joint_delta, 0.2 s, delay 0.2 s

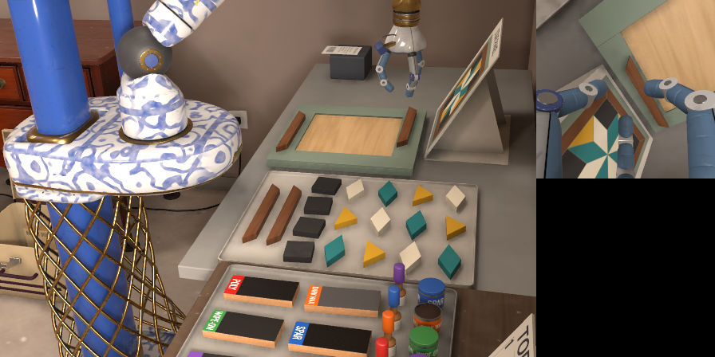R joints -39 50 -14 67 11 65 -94, 556 303 979, -1 -1 -100, -48 88 0, 45, tips 0 -31 146, 26 15 146, -26 15 146. Torso joints 586. Base. Camera 718 -1303 1594, -27 84 -46, 96 27 -7

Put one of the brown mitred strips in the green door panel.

R478683519258503545575501t500500500i500500500m500500500 B500500500
